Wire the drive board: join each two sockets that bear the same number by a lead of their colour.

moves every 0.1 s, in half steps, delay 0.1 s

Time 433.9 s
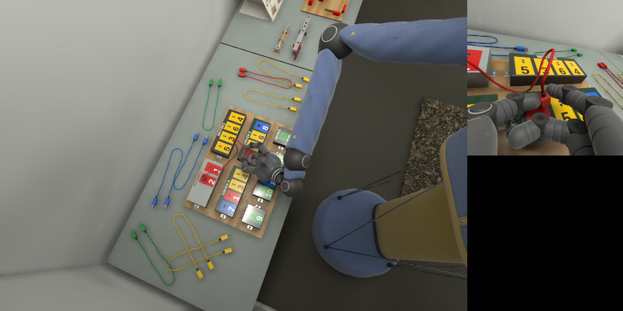C571 R503770344443550566564476573000t500482665i515510675m485474618e581694417

hold
R502496498
hold
hold
hold
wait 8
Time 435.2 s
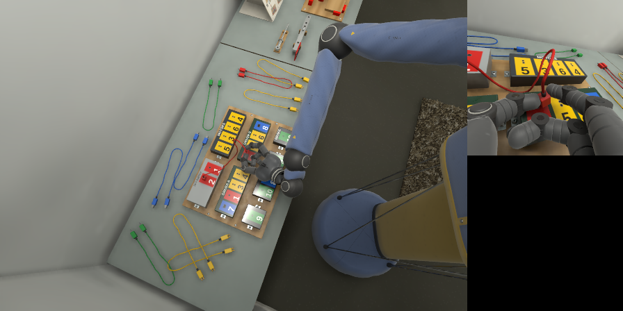C571 R503770344443549566564476573000t500482665i515510675m485474618e580694417

hold
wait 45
R502494498
R502492498498500500500
R502492498490500502500
R502492498480500504500
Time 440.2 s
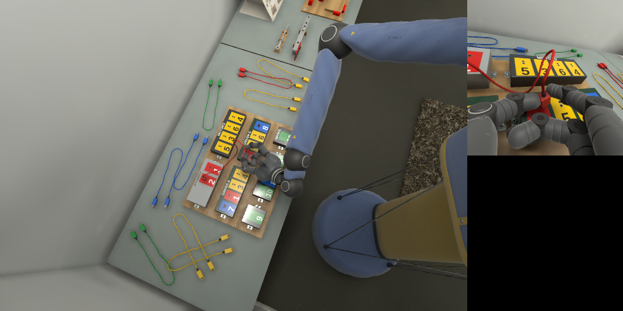C571 R503769344443550566564477573000t500482665i515510675m485474618e580694417

R502492498475500505500
R502492498473502508500e533496532
R503494495473502508500e535496532
R501492496473500506500
R501494496473500506500
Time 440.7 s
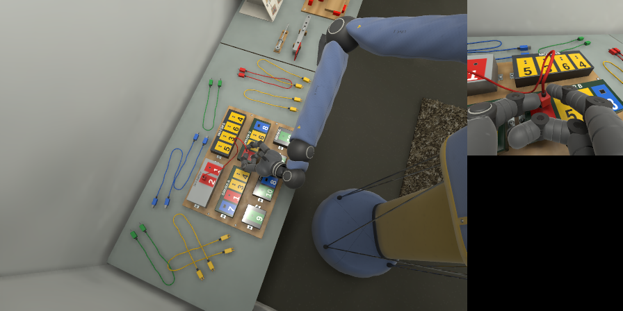C571 R503768343442560555566495575000t500482665i515510675m485474618e587693424

R502494498477500507500e552518524
R502494498485500505500
hold
hold
hold
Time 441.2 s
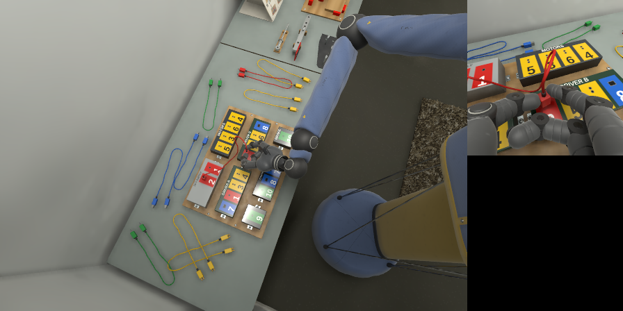C571 R503767343440567544566510575000t500482665i515510675m485474618e597697428

hold
hold
R502498500
R502498500
hold
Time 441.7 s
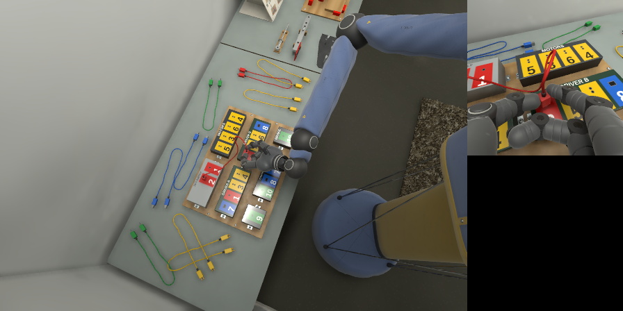C571 R503768343440567544566510575000t500482665i515510675m485474618e597696429

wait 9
R504500497502502502500
R504502497504504501500
R502502498504504501500
R502504498
R500502500
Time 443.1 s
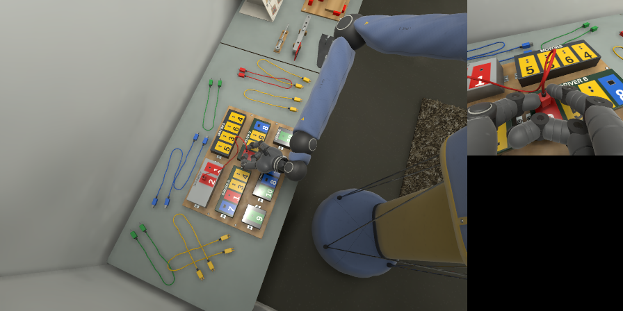C571 R503769343440565547567509574000t500482665i515510675m485474618e594696428

R500502500
hold
R504500497
R504502497
R502502498
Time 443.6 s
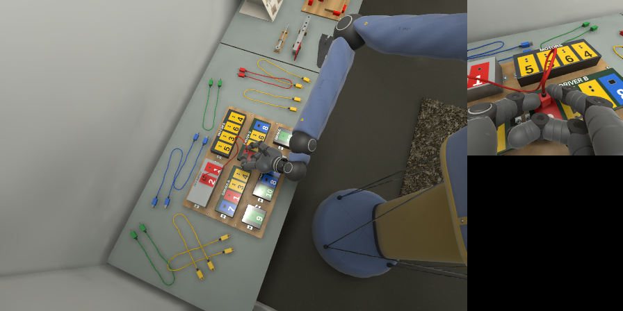C571 R503770343440565547567509574000t500482665i515510675m485474618e594696427

hold
hold
hold
R504500497508500498500e487494495
R504500497516500497500
